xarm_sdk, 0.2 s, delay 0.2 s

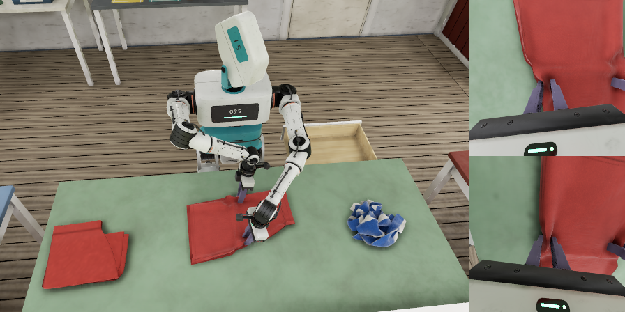R 372 3 816, 12 -17 -98, 99 3 12, 22. L 579 6 817, -9 -22 -97, -98 -13 12, 21. Base. Camera 1251 -136 2125, -65 8 -75, 11 99 1
right.set_servo_cartesian([372.2, 2.9, 816.3, 173.0, 9.7, 90.3])
right.set_gripper_position(145)
left.set_servo_cartesian([579.0, 5.9, 817.2, 173.1, -12.1, -80.9])
left.set_gripper_position(138)
base.move(0.0, 0.0, 0.0)

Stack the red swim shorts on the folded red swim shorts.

right.set_servo_cartesian([377.5, 2.2, 814.3, 171.0, 9.7, 90.0])
right.set_gripper_position(83)
left.set_servo_cartesian([574.5, 5.4, 815.3, 170.6, -12.1, -80.3])
left.set_gripper_position(77)
base.move(0.1, 0.0, 0.0)
